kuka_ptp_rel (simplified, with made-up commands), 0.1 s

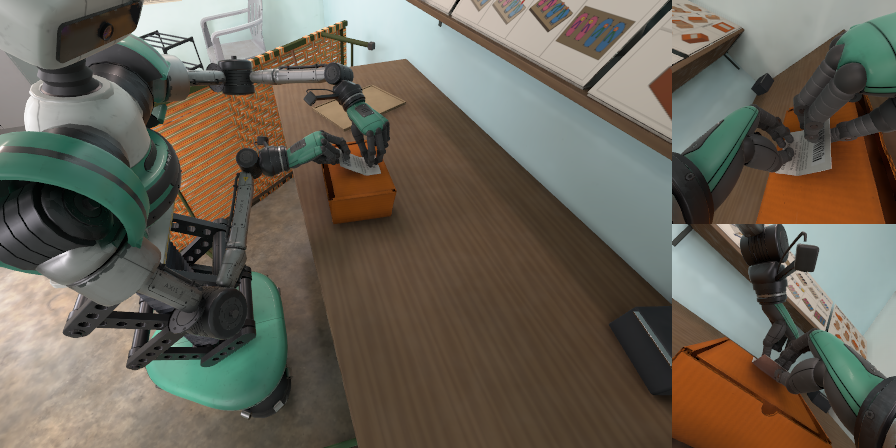R joints 29 9 -61 116 -60 -74 59, 502 48 917, 79 -8 -60, 61 3 79, 3, tips 16 41 123, 21 59 125, 7 58 125, -10 43 56, -22 41 51. L joints 73 41 -61 91 97 -54 -35, 576 43 900, 9 -27 -96, -32 90 -28, 5, tips 15 -37 124, 24 -57 125, 6 -57 125, -10 -40 66, -21 -39 60. Torso joints 194. Base. Camera 354 -551 1369, 13 65 -75, 97 -25 -4

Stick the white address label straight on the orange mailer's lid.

R: GRIP(17.4)
R: SET_thumb({thumb_x -0.7, thumb_y -2.8, thumb_z 0.1})
R: SET_ring({ring_x 0.0, ring_y -1.3, ring_z 4.2})
R: SET_little({little_x -0.1, little_y -0.3, little_z 3.2})
L: GRIP(15.8)
L: SET_thumb({thumb_x 0.0, thumb_y 0.3, thumb_z 0.9})
